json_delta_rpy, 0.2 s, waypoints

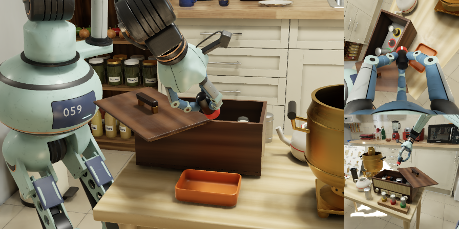R 561 -29 920, -9 64 -76, 40 -67 -62, 22, tips 0 -17 146, 17 11 146, -17 11 145. Base. Camera 1137 -675 1209, -67 65 -35, 70 71 -3

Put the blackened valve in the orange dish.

{"arm": {"position": {"x": 8.8, "y": -15.9, "z": -30.9}, "rotation": {"roll": 3.7, "pitch": 3.5, "yaw": -7.1}, "grip": 0.05, "thumb": {"thumb_x": 0.0, "thumb_y": 22.2, "thumb_z": -13.1}, "index": {"index_x": -30.8, "index_y": -17.3, "index_z": -22.0}, "middle": {"middle_x": 29.1, "middle_y": -15.7, "middle_z": -19.6}}, "base": {"forward": -0.1, "left": 0.2, "turn_left": 0.0}}
